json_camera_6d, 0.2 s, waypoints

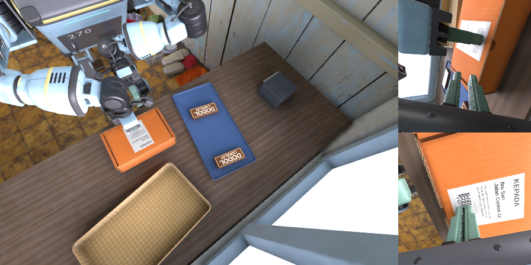R -249 -23 734, -7 41 91, 53 79 -31, 3. L -224 -111 734, 43 89 16, -30 -2 95, 14. Base. Camera 764, 7 -40 -91
{"right": {"position": [-0.249, -0.023, 0.734], "rotation": [0.844, -0.464, 0.270, 0.532, 0.787, -0.313], "gripper": 0.003}, "left": {"position": [-0.224, -0.111, 0.734], "rotation": [-0.851, 0.456, -0.261, -0.305, -0.023, 0.952], "gripper": 0.014}, "base": [0.000, 0.000, 0.000]}

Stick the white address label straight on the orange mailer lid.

{"right": {"position": [-0.254, -0.033, 0.705], "rotation": [0.844, -0.464, 0.270, 0.532, 0.789, -0.308], "gripper": 0.040}, "left": {"position": [-0.208, -0.125, 0.724], "rotation": [-0.852, 0.452, -0.263, -0.331, -0.076, 0.941], "gripper": 0.038}, "base": [0.000, 0.000, 0.000]}
